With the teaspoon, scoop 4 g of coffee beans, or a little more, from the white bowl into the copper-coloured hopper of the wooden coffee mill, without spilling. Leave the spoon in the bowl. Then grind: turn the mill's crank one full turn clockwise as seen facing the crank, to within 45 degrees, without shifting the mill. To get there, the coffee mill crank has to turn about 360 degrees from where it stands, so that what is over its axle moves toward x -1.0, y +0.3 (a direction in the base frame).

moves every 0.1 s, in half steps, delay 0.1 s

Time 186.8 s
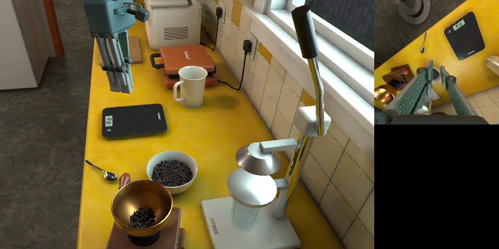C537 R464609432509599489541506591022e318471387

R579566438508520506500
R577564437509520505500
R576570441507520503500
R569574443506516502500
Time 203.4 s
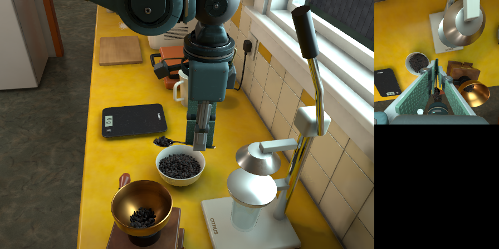C537 R510614382499600501499501400007e361484380

R478492387496500492500
R480496391496502489500
R479492403497502485500
R482490424496500476500
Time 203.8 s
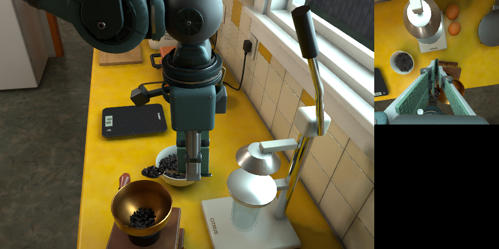C537 R505612358507600502499502400007e353480374

R483488445495500465500
R483486471495502455500
R479484488496502448500
R476482498495500442500
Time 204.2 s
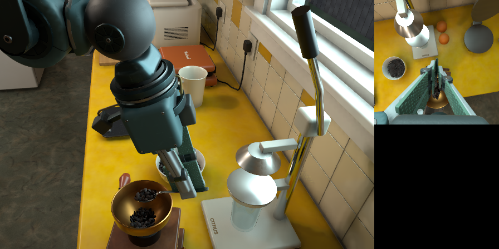C537 R502609348534594501499501400007e336475373

R473480499497500441500
R469480500499500438500
R467482502499500438500
R462484503499500438500
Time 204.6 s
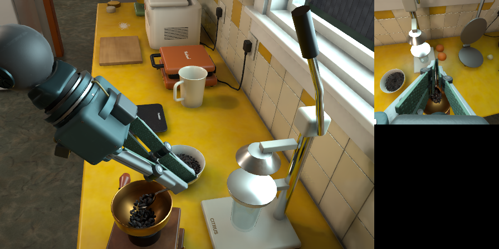C537 R496605348571570500499500400007e312471376

R462488503498500442500
R466492501499500450500
R473496499499500460500
R480500499499500473500
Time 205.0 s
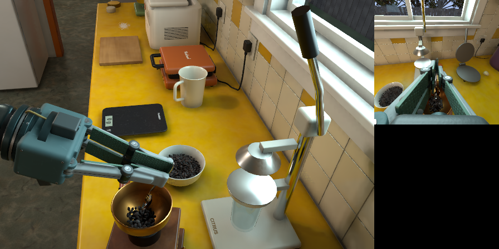C537 R488602348594534499499500400007e308470377

R487500500500500484500
R497502500
hold
hold
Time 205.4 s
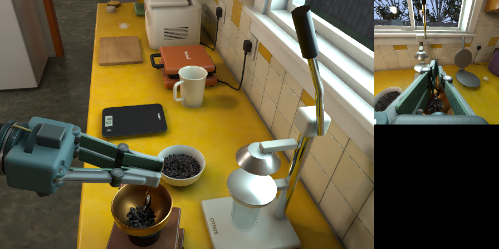C537 R485602348597524499499500400007e314471375

R500500500500500500500
hold
R500498500
R500488503
R502474507
R508458519502500501500
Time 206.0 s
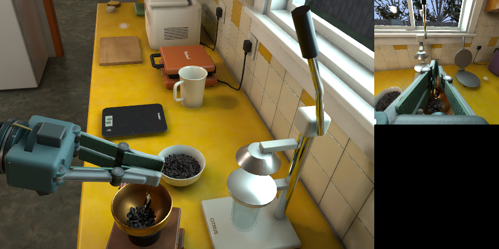C537 R486601348597525499499500400007e312471376

R516450534500500503500
R529460557499500507500
R542478575500500510500
R551502590501498514500
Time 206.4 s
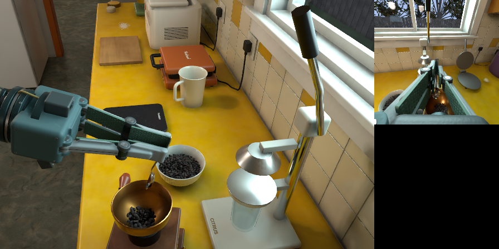C537 R489592355595530498498500400007e300470379

R553528597502496517500
R557552601501496521500
R559574602501496524500
R556588599503496525500
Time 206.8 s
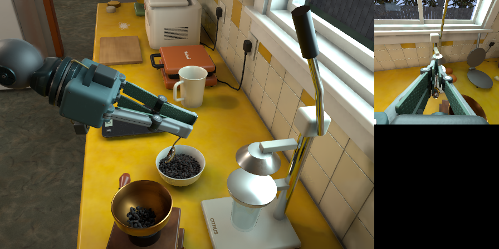C537 R501597375591541497497499400007e309470379

R554594598504496527500
R551594596504498527500
R551592593503498525500
R542590581502496520500
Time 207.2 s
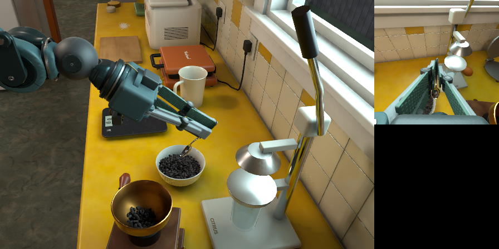C537 R513616397583555497497500400007e333474384

R528584561501496514500
R514574537502498510500
R503564515502498507500
R495554503
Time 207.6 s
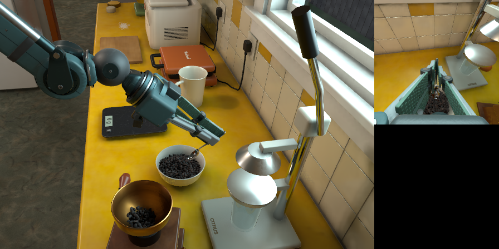C537 R520635411578563498498500400007e352480390

R488544498
R487538500499500507500
R486532501501500511500
R486526501500500516500
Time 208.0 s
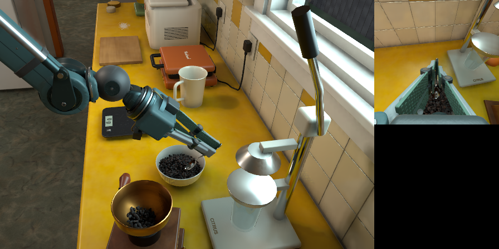C537 R518645411577564499499500400007e360484391

R486518499501500521500
R487516500501500524500
R487514500500500526500
R487512500501500524500
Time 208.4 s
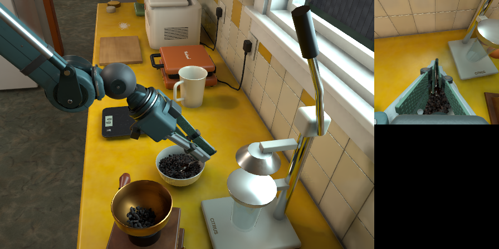C537 R515650411567575499499500400007e360484391

R487510500501500524500
R490508500501500524500
R494504501501500524500
R497502500500500526500
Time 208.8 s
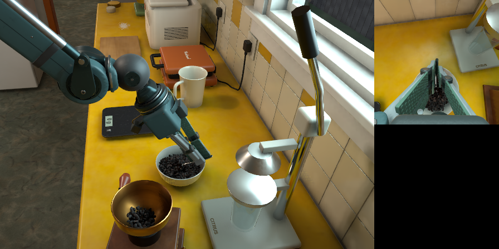C537 R512652411552585500499500400007e360484391

R499500502500500526500
R503498500500500526500
R507496501500500526500
R510496500501500527500
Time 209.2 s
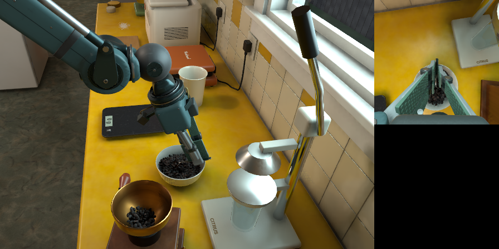C537 R512652411535594499499500400007e364486391

R511494499500500528500
R511494499500500528500
R510494500501500527500
R508492499501500524500
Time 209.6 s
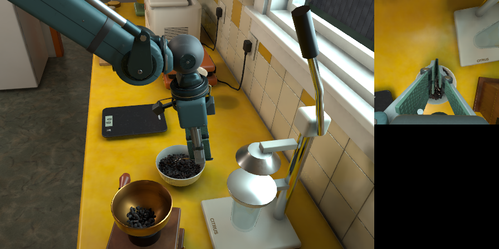C537 R514651411514599500499500400007e373490391

R506494499500500518500
R503498500500500510500
hold
hold
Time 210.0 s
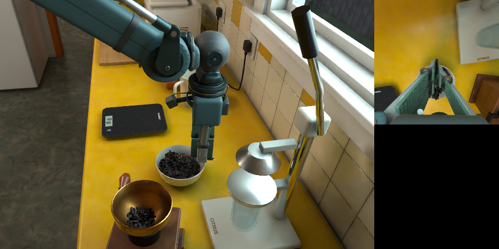C537 R515650411500600500499500400007e380495391

hold
hold
hold
hold
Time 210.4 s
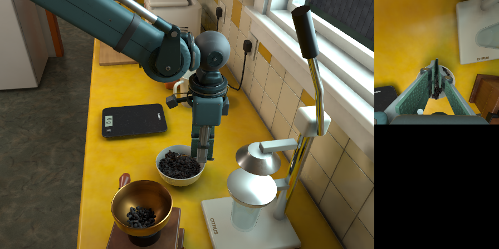C537 R515650411500600500499500400007e380495391

hold
hold
R498494499
R499486494500500503500
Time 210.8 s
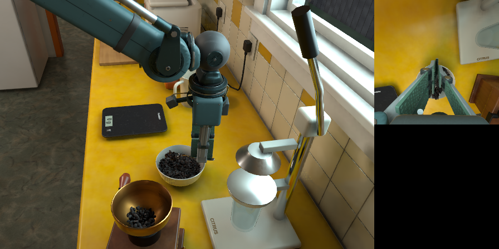C537 R515650411500600500499500400007e380495391

R499470489
R498454480500500503500
R494434469500500503500
R493420461500500503500
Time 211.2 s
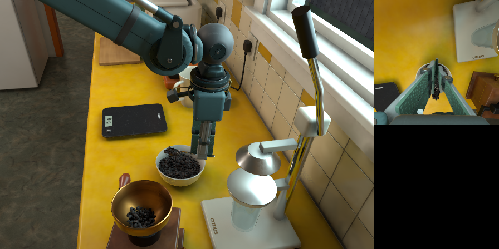C537 R515643409498600500499500400007e378493390

R491410451
R489408444
R486420432
R485436421500500497500
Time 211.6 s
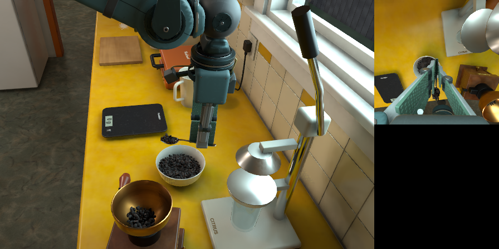C537 R513624398497600501499501400007e368487385

R482456408498500496500
R480474398498500493500
R479488390496500492500
R477492386496502492500
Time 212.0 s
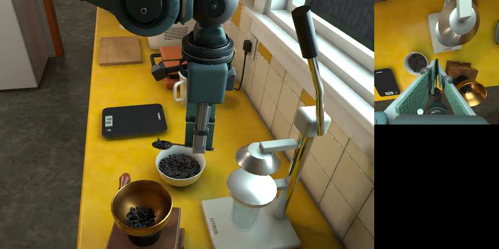C537 R509613379500600502499502400007e359483379

R479494393496502489500
R481492402497500485500
R482490424496500476500
R483488445494500467500
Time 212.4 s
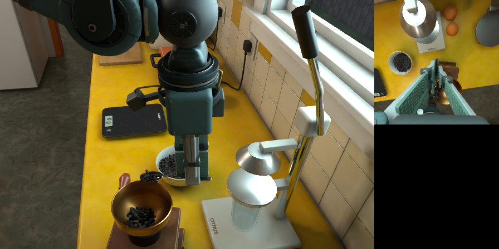C537 R505612356509600502499502400007e350479373

R481484469495500455500
R479484488497502446500
R476482498497502441500
R473482501497500441500
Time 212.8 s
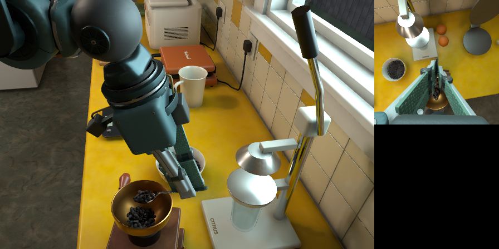C537 R501609348539592501499501400007e329473374

R470480502498500439500
R467480502499500438500
R460484501499500438500
R460488501498500442500
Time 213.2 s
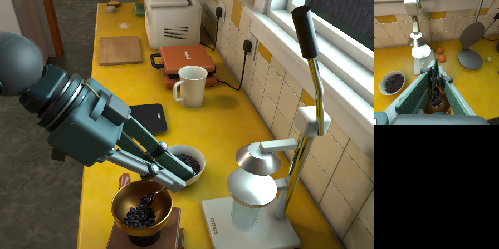C537 R495604348575566499499500400007e308470377

R466492501499500450500
R473496499499500460500
R482500500500500474500
R489500501500500484500
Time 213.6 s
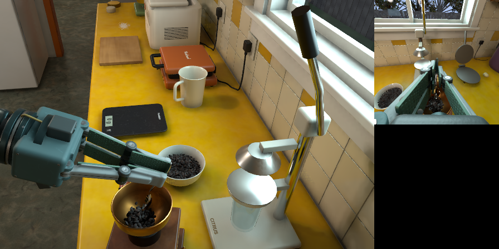C537 R487602348595531499499500400007e310470376

R497502500
hold
R499500502
hold
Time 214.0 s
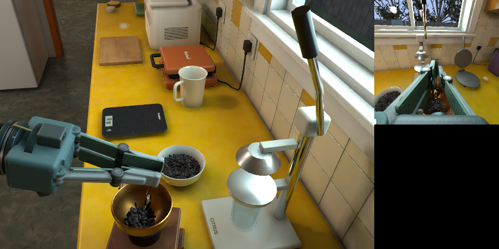C537 R485602348597524499499500400007e314471375

hold
hold
R500490503
R502476507
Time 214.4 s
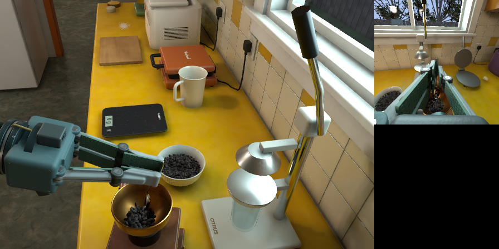C537 R485602348597524499499500400007e313471375

R506460518500500503500
R513452534501500506500
R523464555500500510500
R530478571500500513500
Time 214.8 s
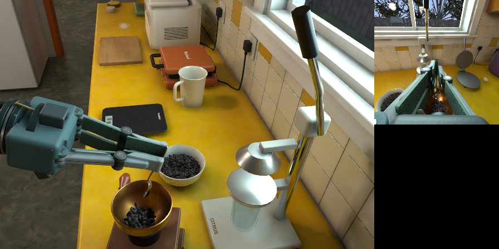C537 R487595352596529499498500400007e302470379

R538498583502498517500
R541524595503496525500
R550550603503496531500
R551574606502498535500
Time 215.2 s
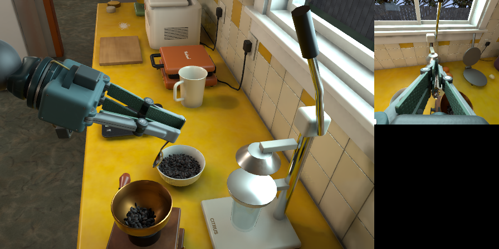C537 R495594369591542498498500400007e300470379

R548594603502496535500
R548604603504496537500
R544604598504496537500
R540604594504496537500
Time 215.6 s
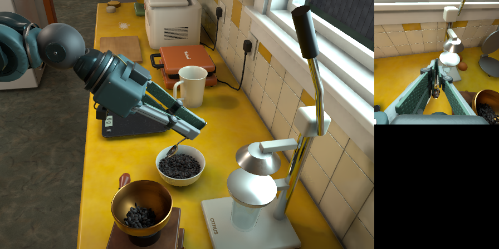C537 R505613392578562497497499400007e322472381

R532600581503498534500
R525598559503498534500
R518592535503498534500
R507580516503498531500
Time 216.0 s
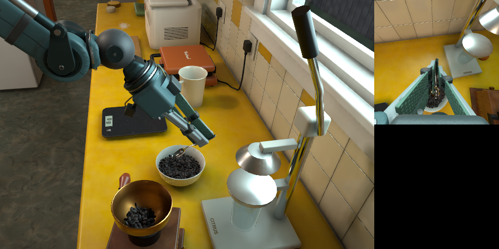C537 R513635409562579498497499400007e347478388

R501566506501498527500
R498548499502498520500
R496532499503500513500
R496518499501500506500
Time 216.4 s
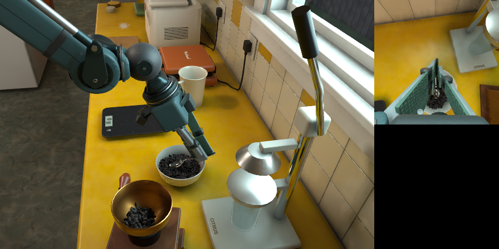C537 R514650411546589499499500400007e361484390

R497510500500500503500
hold
R500500500499500502500
hold
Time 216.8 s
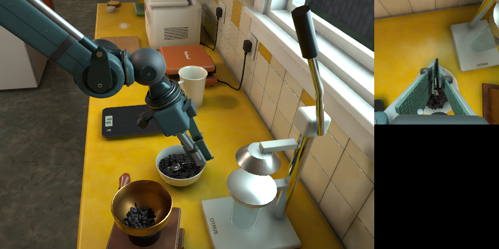C537 R513653411543590500499501400007e363485390

R502500501
hold
hold
hold
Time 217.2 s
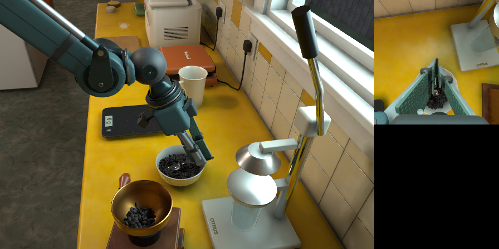C537 R513653411543590499499500400007e363485391

hold
hold
R500500500500500500511
hold
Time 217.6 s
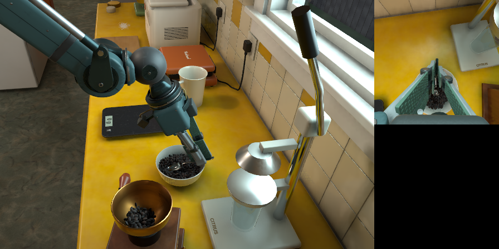C537 R513653411543590499499500400007e363485391

hold
hold
hold
hold
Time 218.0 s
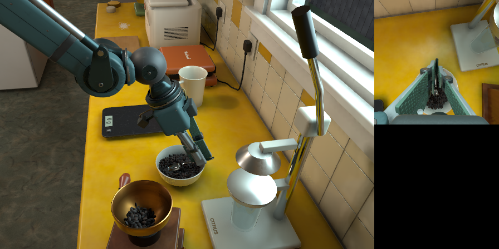C537 R513653411543590499499500400014e363485391

hold
hold
hold
hold
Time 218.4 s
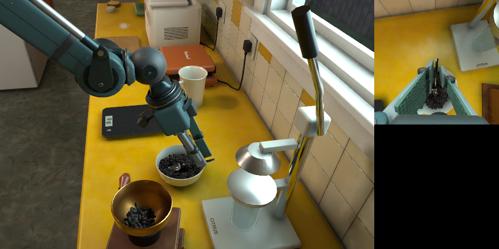C537 R513653411543590499499500400019e363485391

hold
R496494499
R490484500
R482468500499500502500
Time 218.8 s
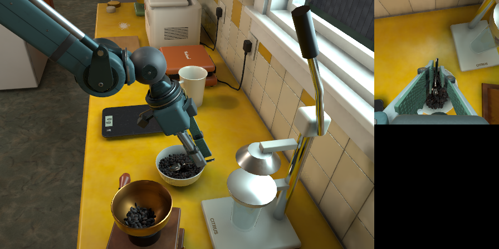C537 R513652411543590499499500400018e363485391

R473458499493500505500
R454452493478498511500
R435452488464496519500
R415454487445500527500
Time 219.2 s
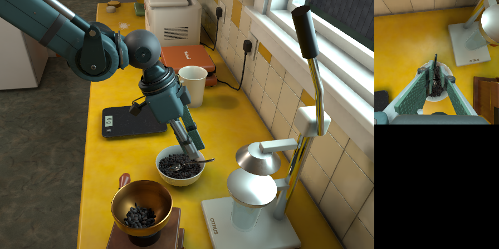C537 R506643411539592493500493400019e354481391

R402458485429504533500
R395458487421510531500
R397458484419516527500
R410468484430518520500
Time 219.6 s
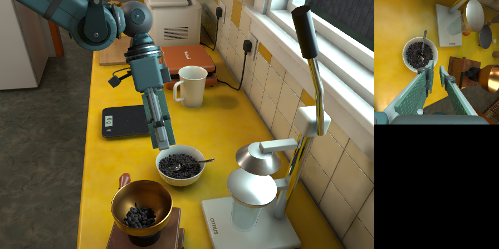C537 R485634407520584450504448415019e350480399

R430482479442518515500
R455494479461516510500
R480502486479510506500
R493502489
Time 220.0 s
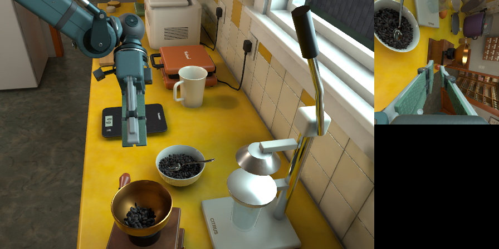C537 R470629403508558419502419442019e358486410

R498502496497504503500
R500502497
hold
hold
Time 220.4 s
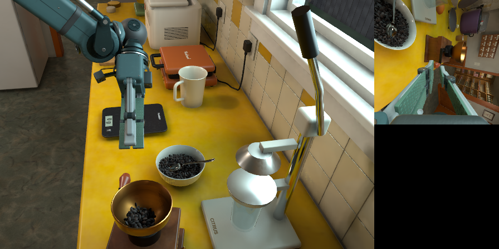C537 R469629402505555417503417445019e360487411

hold
hold
hold
hold
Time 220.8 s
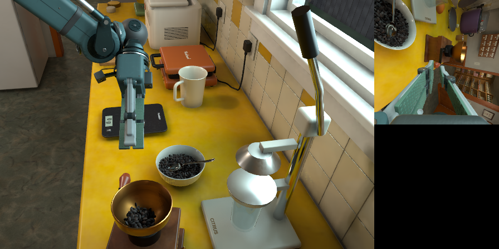C537 R469629402505555417503417445018e361487411

hold
hold
hold
hold
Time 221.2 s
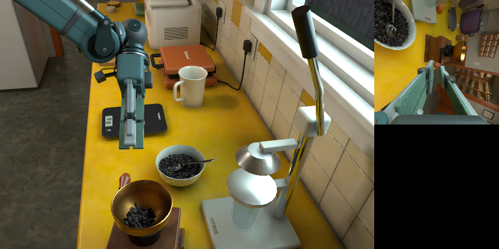C537 R469629402505555417503417445018e361487411

R499504494500502500533
R499508486
R498514477500504500500
R498520470499504502500
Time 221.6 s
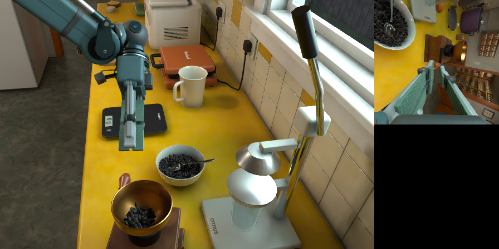C537 R469630400504555417502417445021e361487410

R499524466499504502500
R496522463500506500500
R497522462500506500500
R499524463500506500500
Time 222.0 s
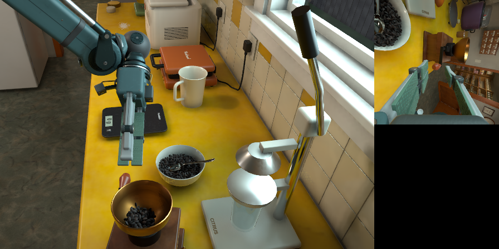C537 R468635393500555416500416445052e365489409

R498524465500506500500
R498522467500506500500
R499516476
R498508483
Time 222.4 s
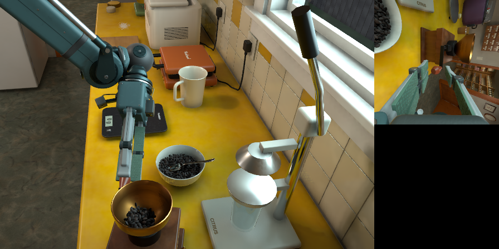C537 R468640385497555416498416446052e370491408

R498504493
hold
hold
hold
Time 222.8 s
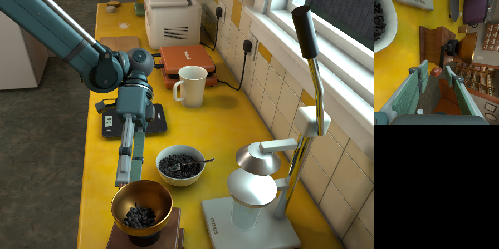C537 R468642383496555416498416445052e370491407

hold
hold
hold
hold
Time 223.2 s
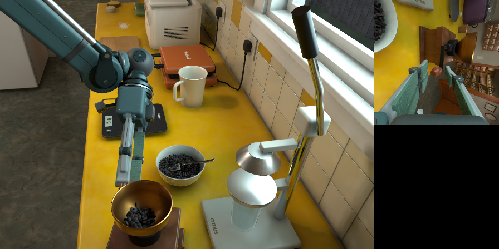C537 R468642383496555416498416445052e370491407

hold
hold
hold
R502512504505508491500
